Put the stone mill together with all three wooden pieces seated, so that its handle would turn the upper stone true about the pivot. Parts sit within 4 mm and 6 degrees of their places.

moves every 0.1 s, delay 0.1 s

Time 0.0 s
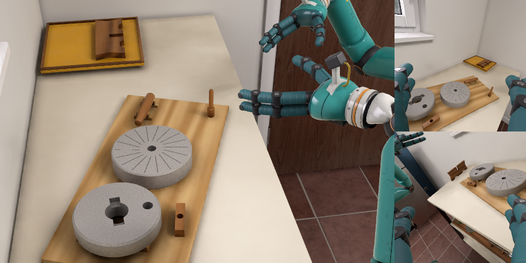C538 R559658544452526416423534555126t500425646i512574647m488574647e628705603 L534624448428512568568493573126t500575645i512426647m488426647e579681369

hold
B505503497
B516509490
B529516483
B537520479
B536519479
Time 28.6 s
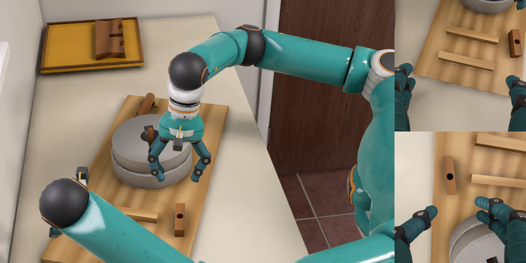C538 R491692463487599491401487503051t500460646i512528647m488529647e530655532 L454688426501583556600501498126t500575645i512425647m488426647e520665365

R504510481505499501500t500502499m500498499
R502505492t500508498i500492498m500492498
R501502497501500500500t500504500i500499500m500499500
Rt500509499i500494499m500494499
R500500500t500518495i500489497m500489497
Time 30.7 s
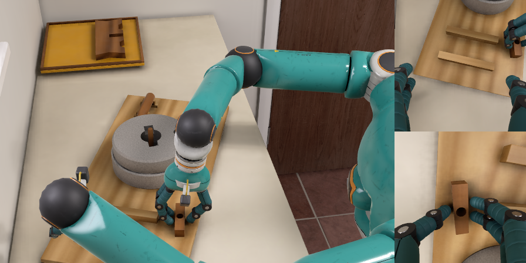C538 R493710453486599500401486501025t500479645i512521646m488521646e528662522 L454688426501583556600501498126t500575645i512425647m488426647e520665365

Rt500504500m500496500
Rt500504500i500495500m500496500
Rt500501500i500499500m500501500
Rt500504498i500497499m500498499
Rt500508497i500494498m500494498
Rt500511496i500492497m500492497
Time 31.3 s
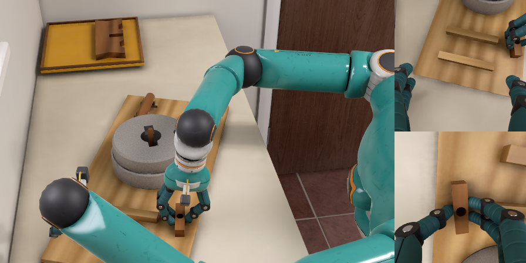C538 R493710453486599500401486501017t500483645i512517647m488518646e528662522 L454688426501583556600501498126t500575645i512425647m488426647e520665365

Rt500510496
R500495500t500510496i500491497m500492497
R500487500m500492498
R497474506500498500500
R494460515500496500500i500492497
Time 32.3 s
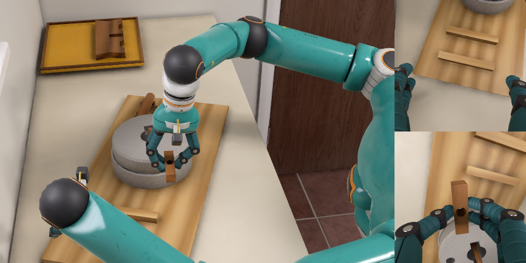C538 R487684470486599499401486490015t500484645i512516646m488516646e531648531 L454688426501582557600501498126t500575645i512425647m488426647e520665365

R481490555500494499500e510498529
R481493554500494500500
R482498551501494500500
R486502539501495500500
R492508522
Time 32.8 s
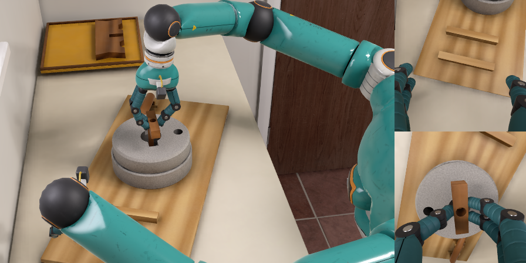C538 R477680498487599497403487479015t500484645i512516646m488516646e537645546 L454688426501583557600501498126t500575645i512425647m488426647e520665365

R497509509
R499506503
R500502501500500500500
R500500500
hold
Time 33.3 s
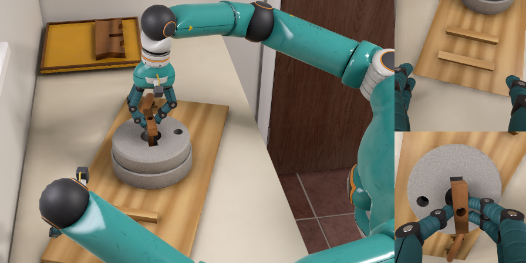C538 R475683502487599497403487477015t500484645i512516646m488516646e538647549 L454688426501583556600501498126t500575645i512425647m488426647e520665365

R500500499
R500500499501500501500
R500502499
R500504500
R500506500
R500506500
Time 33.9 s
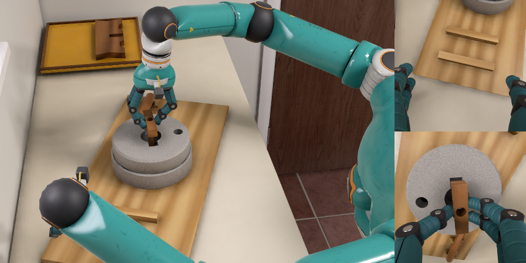C538 R475684502487599498404486477015t500484645i512516646m488516646e538647549 L454688426501583556600501498126t500575645i512425647m488426647e520665365

R500506500
R500505500
R500506500
R500506500
R500506500
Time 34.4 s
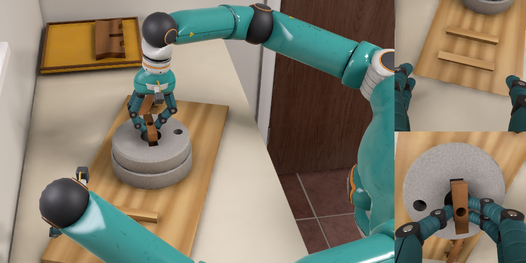C538 R475687502487599498404486477015t500484645i512516646m488516646e538649550 L454688426501583556600501498126t500575645i512425647m488426647e520665365

R500505500
R500505501
R499503501
R499502501
R501501499
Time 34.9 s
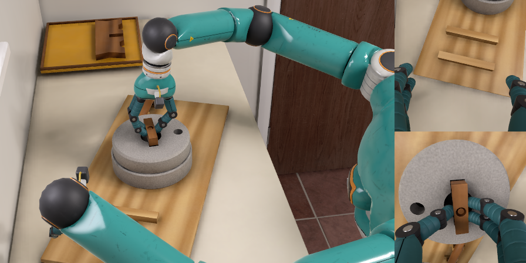C538 R475689502487599498404487477015t500484645i512516646m488516646e538650550 L454688426501583556600501498126t500575645i512425647m488426647e520665365

R503501498
R501501499
R498501501
R499503501
R500505500
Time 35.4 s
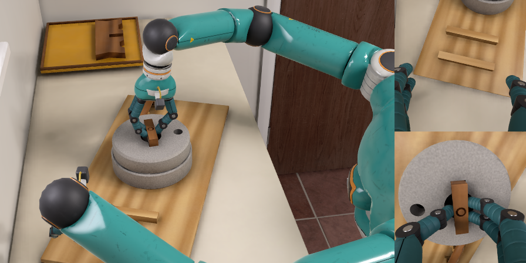C538 R475690502487599498404486477015t500484645i512516646m488516646e538651550 L454688426501583556600501498126t500575645i512425647m488426647e520665365

R500506500
R500505500
hold
R500500500
hold
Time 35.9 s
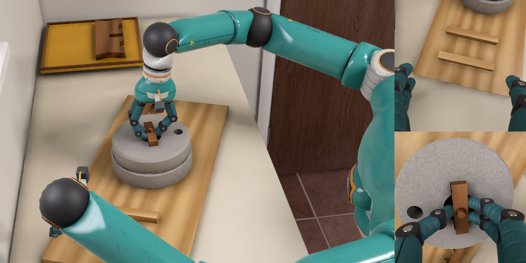C538 R475692502486599498404486477015t500484645i512516646m488516646e538652551 L454688426501583556600501498126t500575645i512425647m488426647e520665365

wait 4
Rt500506498i500495499m500495498
R500499500t500501500i500499500m500499500
Rt500499500i500501500m500501500
R500498499t500497500i500503500m500503500
R501492500t500496500i500504500m500504500
R500484501t500493500i500506500m500506500
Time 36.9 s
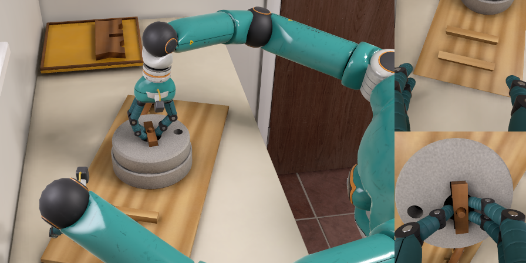C538 R475691502487599498404487477019t500482645i512518647m488518647e538651551 L454688426501583556600501498126t500575645i512425647m488426647e520665365

R499480507499502501500t500491500i500508500m500508500
R499480515497503502500m500506500
R497489531494505504500
R495499546491507506500
R494507555489508506500
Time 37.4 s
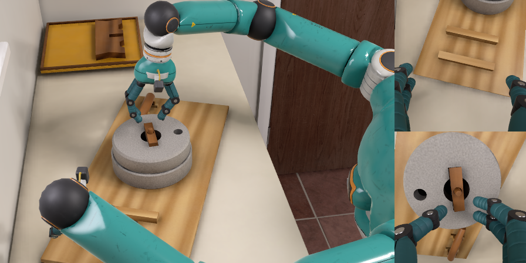C538 R475683509483598494403482482037t500472645i512526647m488526647e541648555 L454688425501582557600501498126t500575645i512425647m488426647e520665365

R494509557489509507500
R494512556489509507500
R495516555488509507500
R495521553488509507500
R495524548489509507500
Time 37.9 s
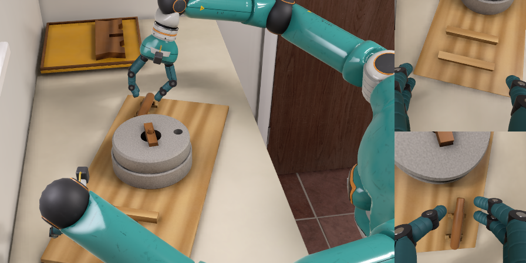C538 R471688539469592478405469504038t500472645i512527647m488527647e557656575 L454688425501582557600501498126t500575645i512425647m488426647e520665365

R496521535492507505500
R498515521495504503500
R499507509
hold
hold
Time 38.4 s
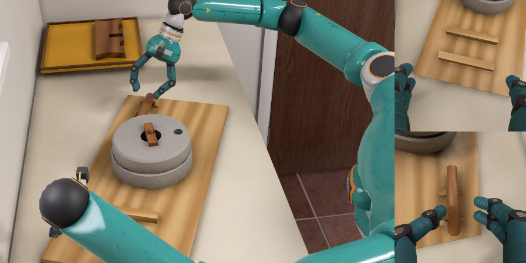C538 R469697555459586470409463518038t500472645i512527647m488527647e566661582 L454688426501583557600501498126t500575645i512425647m488426647e520665365

hold
R500501500
hold
R500501500
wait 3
R499507499
R499514499
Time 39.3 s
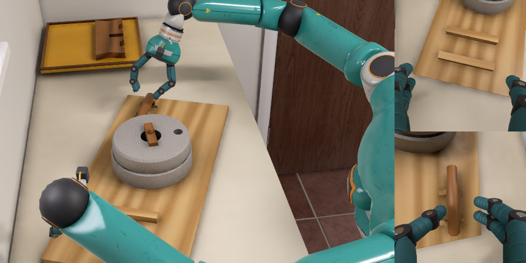C538 R469697555459586470409463518038t500472645i512527647m488527647e565661582 L454688426501583556600501498126t500575645i512425647m488426647e520665365

R499520499
R499522499e501506501
R499520499e502504501
R499515500
R500508500
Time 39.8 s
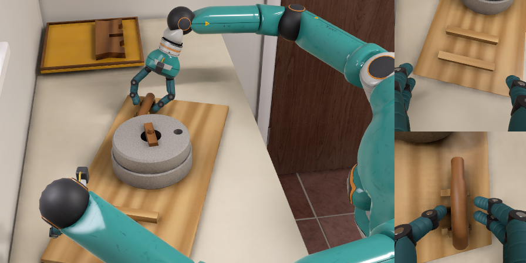C538 R468708554459586470409463518038t500472645i512527647m488527647e566664582 L454688426501583556600501498126t500575645i512425647m488426647e520665365

R500503500
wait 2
Rt500508500i500492500m500492500
Rt500511500i500488500m500488500
Rt500506500i500495500m500495500
Rt500503499i500497499m500497499
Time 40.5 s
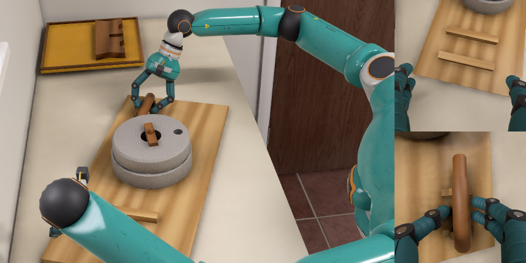C538 R468709554459586470409463518026t500478645i512522647m488521647e566665582 L454688426501583556600501498126t500575645i512425647m488426647e520665365

Rt500504498i500495498m500496498
Rt500508497i500493498m500494498
R500494500i500493498
R501483499501500501500t500508498i500492498m500493498
R502470495508497503500
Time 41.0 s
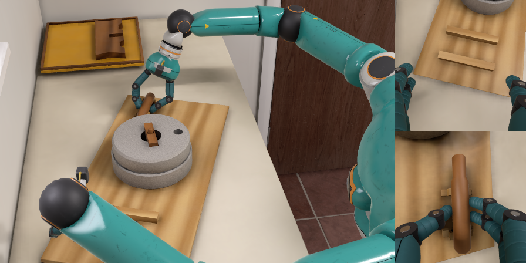C538 R468709554459586470409463518020t500482644i512520646m488518646e566665582 L454688426501583556600501498126t500575645i512425647m488426647e520665365

R505460488518492505500
R507456482525489506500t500508497
R509455480528487507500
R510459479528487507500
R511463477528487508500
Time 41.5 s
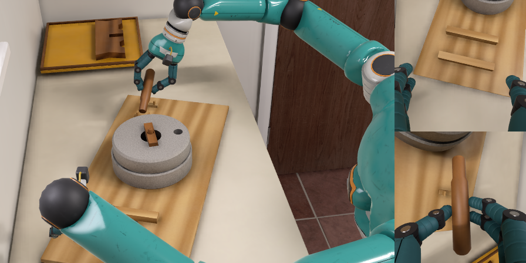C538 R471688548453588493412453489020t500482645i512519646m488518646e565655581 L454688425501583557600501498126t500575645i512425647m488426647e520665365

R513469473529487508500
R515475468529487507500
R517482464528487507500
R519488461528487507500
R521492458529487507500e481485480
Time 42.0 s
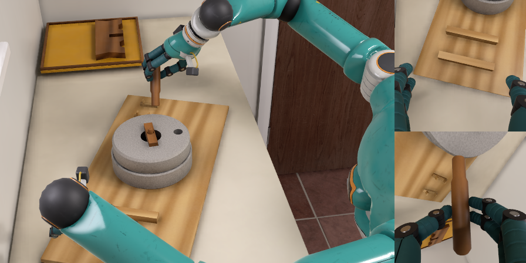C538 R479673533439575525427459445020t500482645i512519646m488518646e559647575 L454688426501583556600501498126t500575645i512425647m488426647e520665365

R522495457529487507500e481474473
R521499458528487508500e482469468
R521504459528487507500e481469462
R517509466523490506500e482474462
R511513479514494503500e488483471
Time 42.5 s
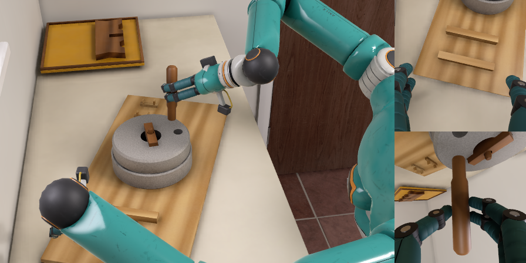C538 R490671511421546541449489414020t500482645i512519646m488518646e549634560 L454688426501583556600500498126t500575645i512425647m488426647e520665365

R505512490507497501500e493492484
Re497498494
hold
hold
hold
